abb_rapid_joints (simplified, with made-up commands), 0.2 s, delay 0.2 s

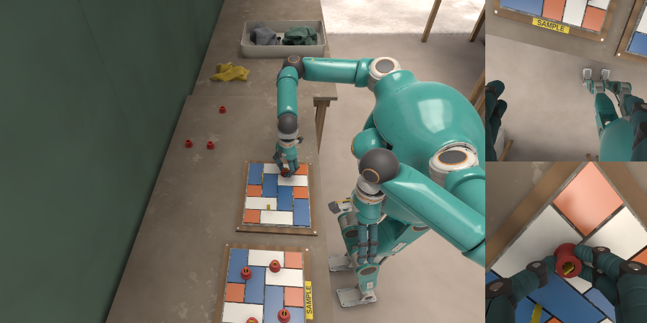R joints 88 48 -77 110 85 -85 -47, 407 -87 49, -1 -2 -100, -61 79 -1, 16, tips 0 -17 145, 12 16 146, -12 17 146. L joints 83 101 -43 121 -62 105 -43, 322 346 284, 0 0 -100, 0 -100 0, 126, tips 0 75 145, 12 -74 147, -12 -74 147. Torso joints 475. Base. Camera 600 754 995, -3 -69 -72, -99 9 -5
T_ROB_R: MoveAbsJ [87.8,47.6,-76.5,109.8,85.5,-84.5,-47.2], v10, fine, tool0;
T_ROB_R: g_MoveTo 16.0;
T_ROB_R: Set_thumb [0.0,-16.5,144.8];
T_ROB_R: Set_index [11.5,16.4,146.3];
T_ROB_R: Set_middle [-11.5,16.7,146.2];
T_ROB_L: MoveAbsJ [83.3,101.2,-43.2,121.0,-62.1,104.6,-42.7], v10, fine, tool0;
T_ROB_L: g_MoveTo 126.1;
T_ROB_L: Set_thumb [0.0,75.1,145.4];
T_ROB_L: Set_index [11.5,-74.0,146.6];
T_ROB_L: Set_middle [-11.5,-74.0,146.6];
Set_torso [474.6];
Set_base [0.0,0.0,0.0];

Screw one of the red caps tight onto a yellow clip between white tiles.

T_ROB_R: MoveAbsJ [86.1,47.1,-75.1,109.8,84.6,-85.7,2.8], v40, fine, tool0;
T_ROB_R: g_MoveTo 1.3;
T_ROB_R: Set_thumb [0.0,1.8,137.2];
T_ROB_R: Set_index [11.5,1.0,140.6];
T_ROB_R: Set_middle [-11.5,1.9,141.2];
T_ROB_L: MoveAbsJ [83.0,101.0,-43.5,120.9,-62.3,104.5,-42.7], v10, fine, tool0;
Set_torso [475.9];
Set_base [0.0,0.1,0.0];
